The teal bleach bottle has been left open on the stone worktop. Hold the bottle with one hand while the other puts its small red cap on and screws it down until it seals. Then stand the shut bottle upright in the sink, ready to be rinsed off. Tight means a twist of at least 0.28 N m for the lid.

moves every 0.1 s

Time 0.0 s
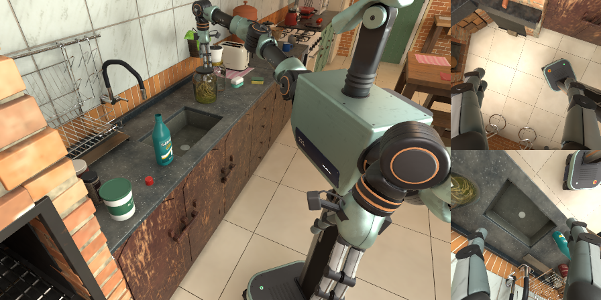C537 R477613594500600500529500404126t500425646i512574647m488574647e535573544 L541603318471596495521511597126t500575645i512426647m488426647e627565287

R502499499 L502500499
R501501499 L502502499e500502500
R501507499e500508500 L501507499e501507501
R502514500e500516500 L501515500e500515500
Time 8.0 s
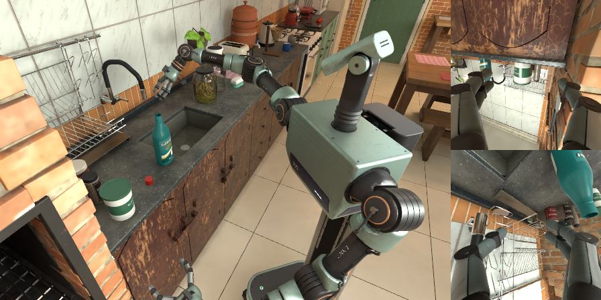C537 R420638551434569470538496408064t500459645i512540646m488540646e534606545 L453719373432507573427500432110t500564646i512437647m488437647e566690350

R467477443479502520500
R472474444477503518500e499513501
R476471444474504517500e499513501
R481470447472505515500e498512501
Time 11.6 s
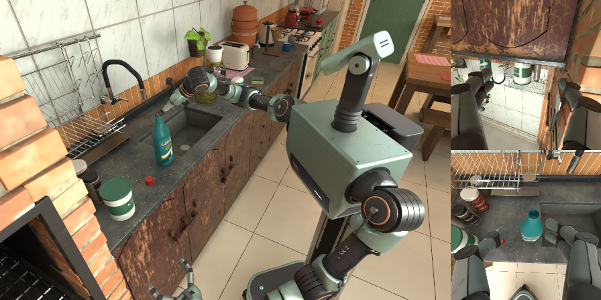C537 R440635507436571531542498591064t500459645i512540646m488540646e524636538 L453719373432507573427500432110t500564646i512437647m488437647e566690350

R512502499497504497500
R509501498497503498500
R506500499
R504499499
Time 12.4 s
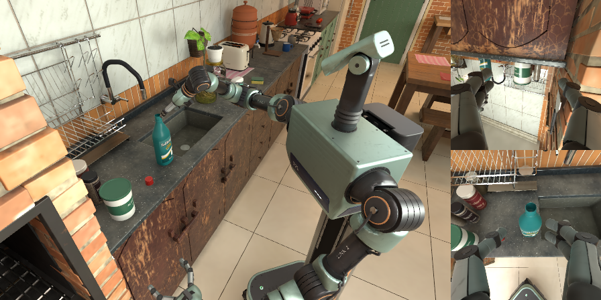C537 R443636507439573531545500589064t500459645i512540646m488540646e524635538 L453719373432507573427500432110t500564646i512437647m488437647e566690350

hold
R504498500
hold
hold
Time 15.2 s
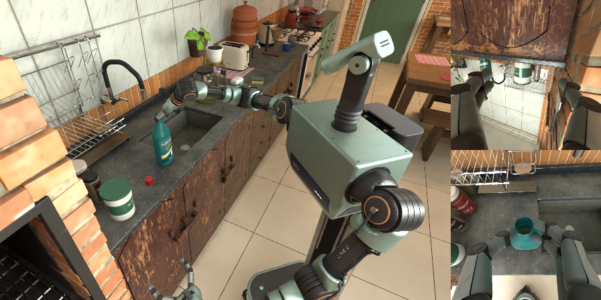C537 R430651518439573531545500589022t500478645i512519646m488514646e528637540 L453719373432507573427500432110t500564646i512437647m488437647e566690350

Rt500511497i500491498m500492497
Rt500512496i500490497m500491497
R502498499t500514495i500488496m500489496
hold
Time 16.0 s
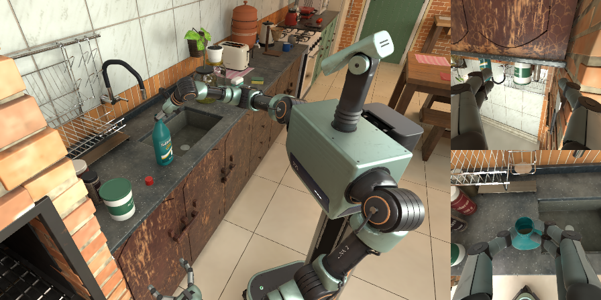C537 R430651518440573531545500589021t500479645i512518647m488514646e527638540 L453719373432507573427500432110t500564646i512437647m488437647e566690350

Rt500508498i500493498m500494498
Rt500499500i500499500m500499500
R502498499t500498500i500501500m500502500
Rt500497500i500503500m500503500
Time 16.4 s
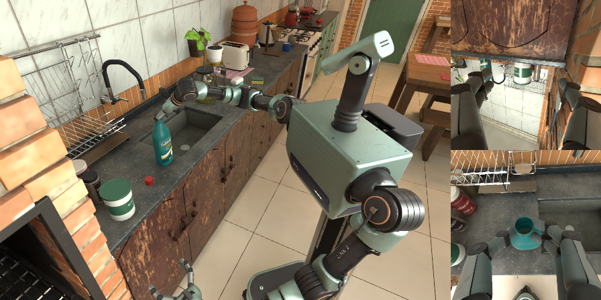C537 R430651518439573531545500589024t500476646i512520647m488515646e527638540 L453719373432507573427500432110t500564646i512437647m488437647e566690350

Rt500497500i500504500m500504500
Rt500494500i500507500m500511500
Rt500497500m500512500
Rm500508500
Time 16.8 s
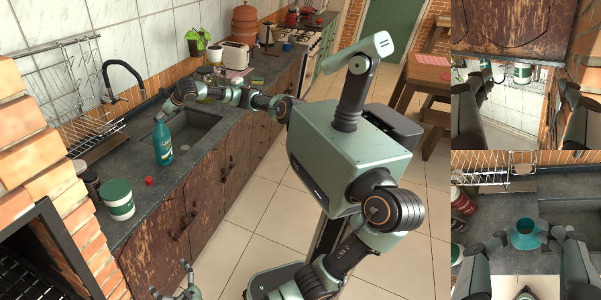C537 R430651518439573531545500589037t500472646i512526647m488525646e527638540 L453719373432507573427500432110t500564646i512437647m488437647e566690350

hold
Ri500500499
hold
hold
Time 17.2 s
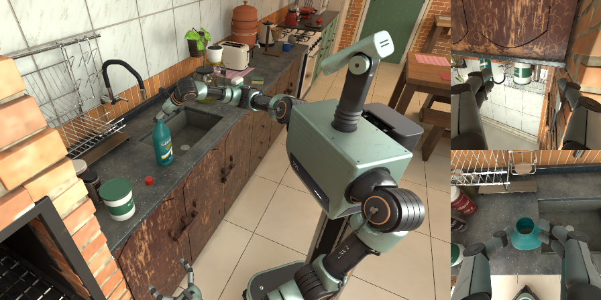C537 R430651518439573531545500589038t500472646i512527646m488527646e527638540 L453719373432507573427500432110t500564646i512437647m488437647e566690350

hold
hold
hold
hold
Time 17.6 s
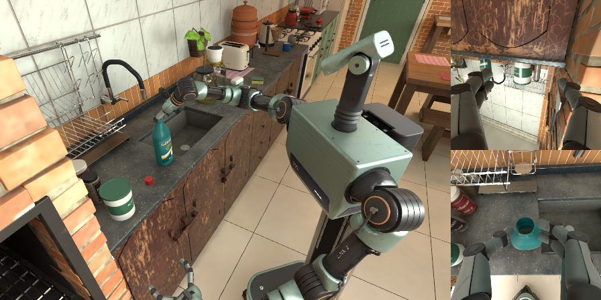C537 R430651518439573531545500589038t500472646i512527646m488527646e527638540 L453719373432507573427500432110t500564646i512437647m488437647e566690350

Rt500505500i500496500m500495500
R501499500
R501499501t500505500i500496500
R501499501t500505500i500496500m500495500
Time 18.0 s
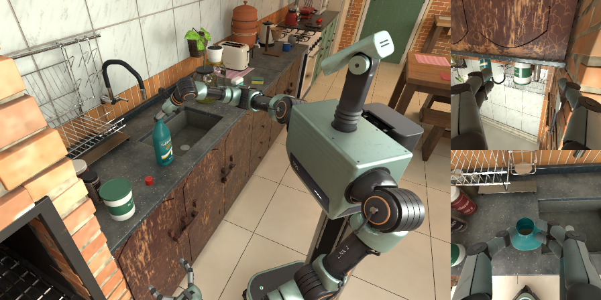C537 R429651518439573531545500589029t500477646i512523646m488522646e527638539 L453719373432507573427500432110t500564646i512437647m488437647e566690350

R501498501t500505500i500496500m500495500
Rt500500499i500496500
R501498501t500499500i500501500m500495500
Ri500501500m500495500
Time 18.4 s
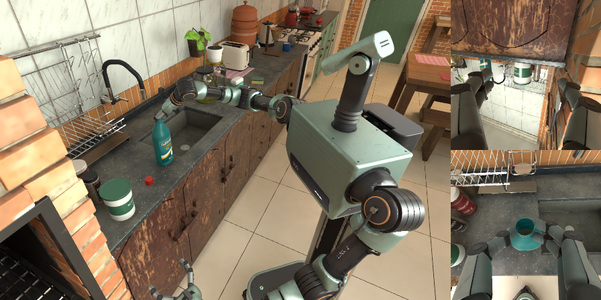C537 R429651518439573531545500589026t500477646i512521647m488518647e527638539 L453719373432507573427500432110t500564646i512437647m488437647e566690350

Rm500495500
Rt500507498i500495499m500497499
Rt500512496i500491498m500494498
Rt500512496m500494497
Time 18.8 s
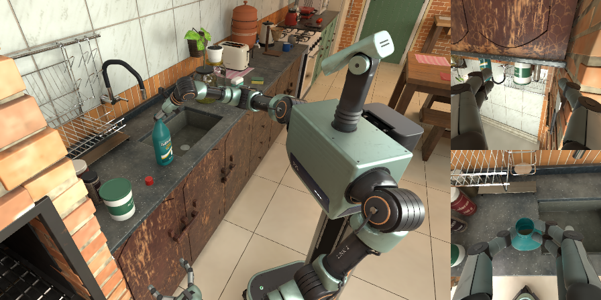C537 R429651518439573531545500589023t500478645i512520646m488516647e527638539 L453719373432507573427500432110t500564646i512437647m488437647e566690350

Rt500513496i500491498m500491497
Rt500514495i500489497m500490496
Rt500516494i500488496m500488495
hold
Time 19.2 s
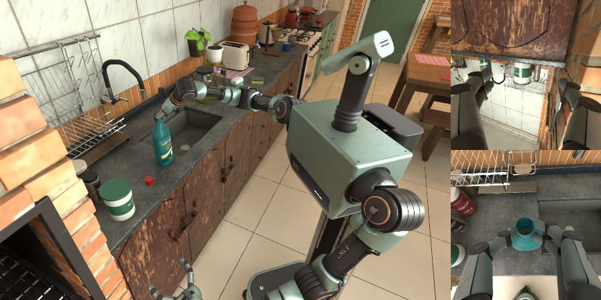C537 R429651518439573531545500589021t500479645i512519646m488516646e527638539 L453719373432507573427500432110t500564646i512437647m488437647e566690350

Rm500489496 Li500499500m500499500
R503493499i500488496
R505487497
R506479491500497500500t500517493i500487495m500489496
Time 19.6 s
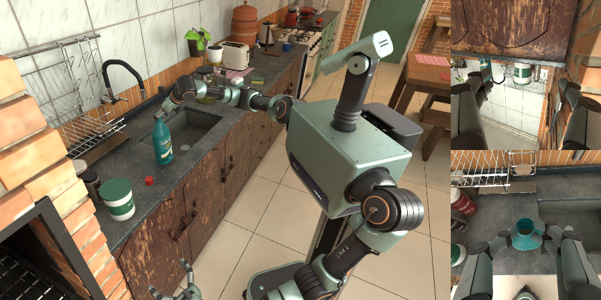C537 R429649518440574531545500589021t500479645i512519646m488515646e526638539 L453719373432507573427500432111t500564646i512436647m488436647e566690350

R508475484500494500500t500519492i500485494m500487495 L502499499
R511474472500489501500t500521491i500483494m500485494
R513478461500485501500t500522491
R515484452500481501500 L502499500
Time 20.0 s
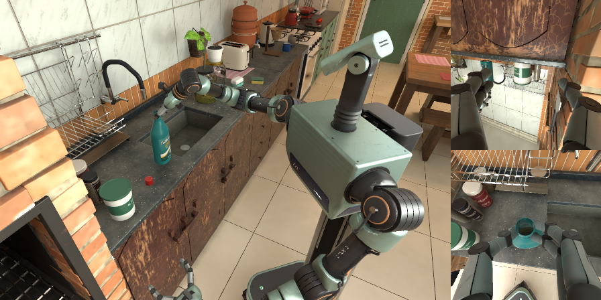C537 R433640505435574520529500596020t500480645i512519646m488515646e523639537 L453719373432507573427500432111t500564646i512436647m488436647e566690350

R516488445500478500500
R516492442500476500500i500482493m500484494
R516494442500475500500 L502500500
R516497442500475500500
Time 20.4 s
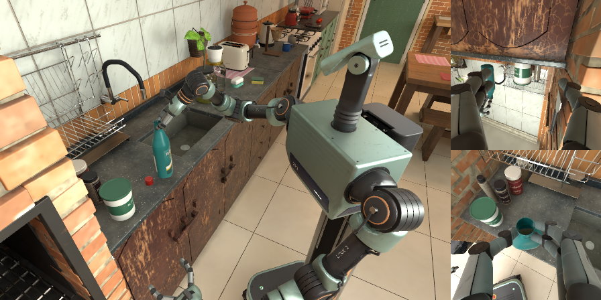C537 R437638484432574500500500600020t500480645i512520647m488515646e517648528 L453720373432507573427500432111t500564646i512436647m488436647e566690351

R516499443500475501500
R516504442499475501500
R516507443499475500500 L501499500500501500500
R515513443500474500500
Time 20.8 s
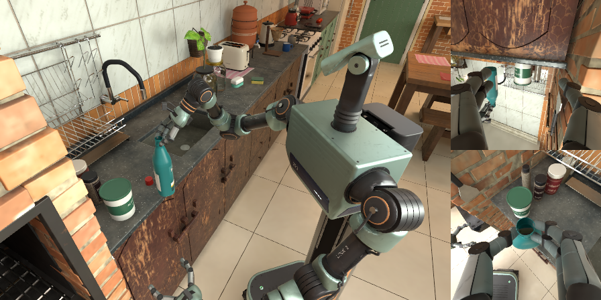C537 R443641461436573477466500594020t500480645i512520647m488515646e510660513 L453720374432507573427500432111t500564646i512436647m488436647e566690351

R513519445500474500500
R510527447500476500500
R506530451499479500500 L503499500
R502535453499481500500
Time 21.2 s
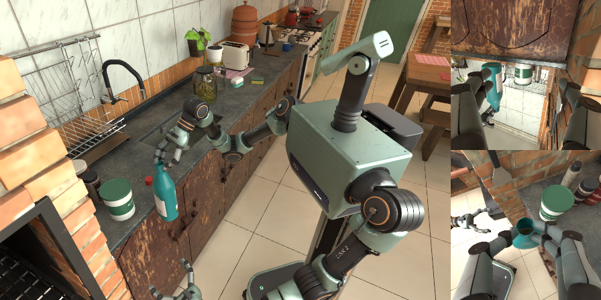C537 R446653436449574455434500575020t500480645i512520647m488515646e511674492 L453720374433508573426500432111t500564646i512436647m488436647e566690351

R498537456500484501500 L502499500
R495539458500486501500
R492540459500488500500
R490541459500490500500
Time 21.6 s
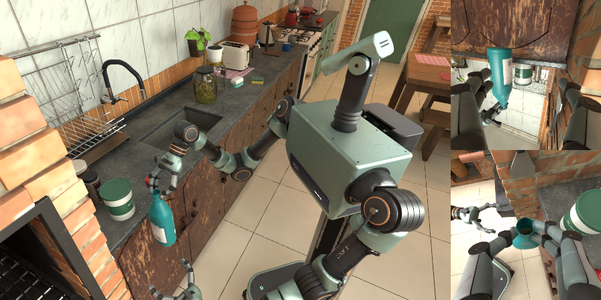C537 R442671419459574446421500561020t500480645i512519647m488515646e518683472 L453720374433507573426500432111t500564646i512436647m488436647e566690351

R489540460500491501500
R490537462499492501500 L502499500
R491534464499493501500
R493529469499495501500
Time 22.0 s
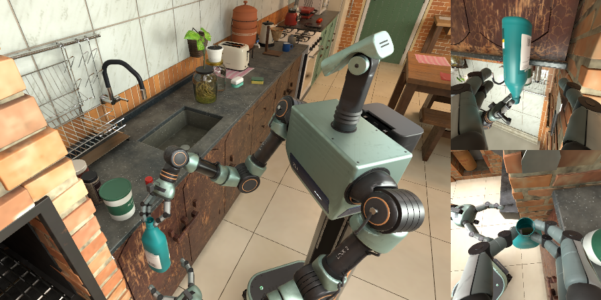C537 R438687403465574442414500552020t500480645i512519647m488515646e524685457 L453720374433507573426500432111t500564646i512436647m488436647e566690351

R495522474500496501500
R497515480500497500500i500481492m500485494
R499509486499497500500
R501504493
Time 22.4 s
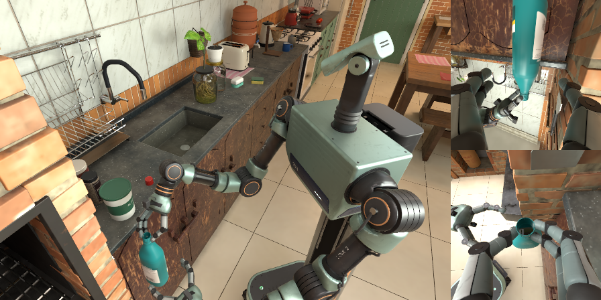C537 R436695395468574440412500547020t500480645i512519647m488515646e524684451 L453720373433507574426500432111t500564646i512436647m488436647e566690351

hold
hold
hold
hold
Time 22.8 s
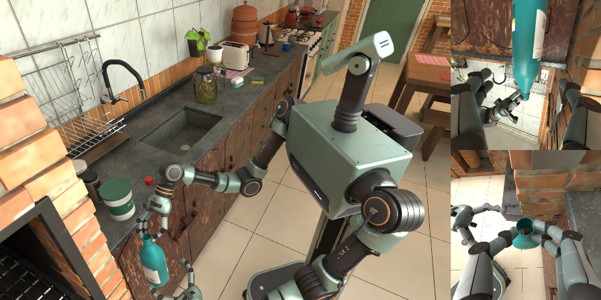C537 R436695395468573440412500547020t500480645i512519647m488515646e525684451 L454720374433507574426500432111t500564646i512436647m488436647e566690351

hold
R501497501
hold
L501498502
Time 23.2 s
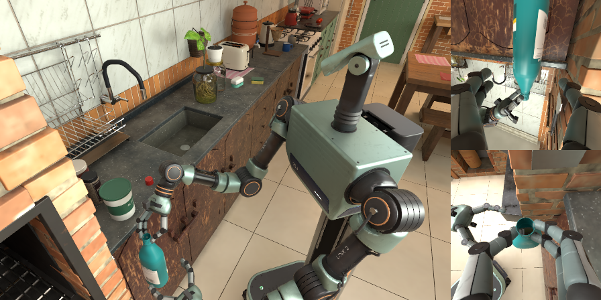C537 R436695395468573440412500547020t500480645i512519647m488515646e525684451 L453720374433507574426500432111t500564646i512436647m488436647e566690351

hold
hold
hold
L492499510t500496500i500504500m500504500
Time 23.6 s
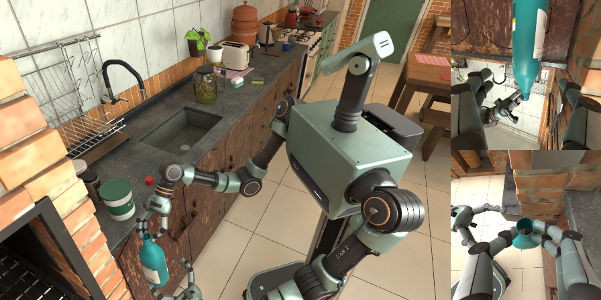C537 R436695395468574440412500547020t500480645i512519647m488515646e525684451 L453720374433507574426500432111t500564646i512436647m488436647e566690351

L481501521500500501500t500495500
L473501529499500502500i500504500m500504500
L472503530t500497500i500504500m500504500
L475502528499500501500i500504500m500504500
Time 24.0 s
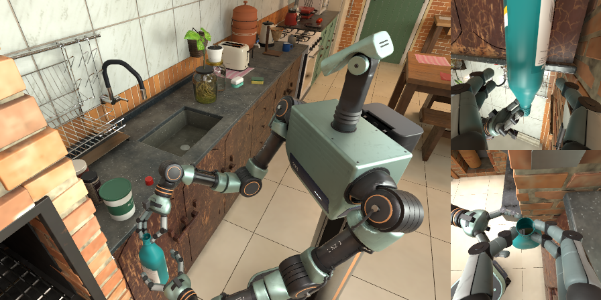C537 R436695395468574440412500547020t500480645i512519647m488515646e525684451 L444721384433506574426498433102t500560646i512441647m488441647e555685355

L480501523t500498500i500504500m500504500
L487500515t500498500i500505500m500505500
L492499511499500500500t500497500i500505500m500505500
L497499505t500497500i500505500m500505500
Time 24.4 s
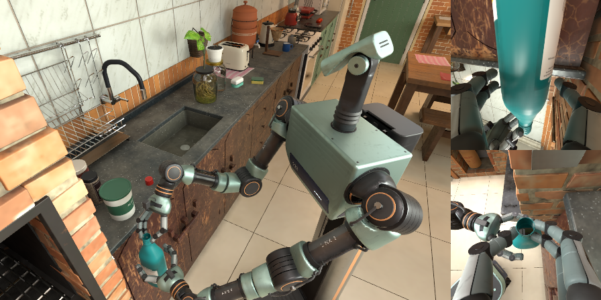C537 R436695395468573440412500547020t500480645i512519647m488515646e525684451 L437722391433506574426498433094t500557646i512446647m488446647e545678356

Lt500497500i500505500m500505500
L502498500t500497500i500505500m500505500
Lt500497500i500505500m500505500
Lt500496500i500505500m500505500
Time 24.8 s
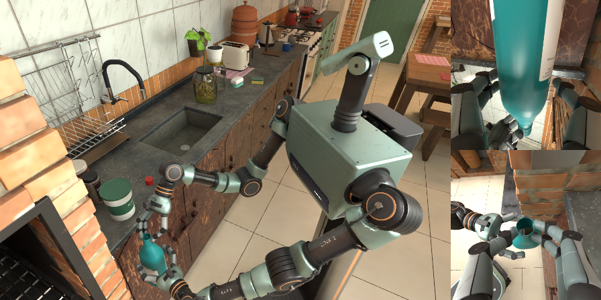C537 R436695395468573440412500547020t500480645i512519647m488515646e525684451 L436722392433507574426497433084t500553646i512452647m488452647e544677356

Lt500496500i500505500m500505500
Lt500496500i500505500m500505500
Lt500496500i500505500m500505500
Lt500496500i500505500m500505500
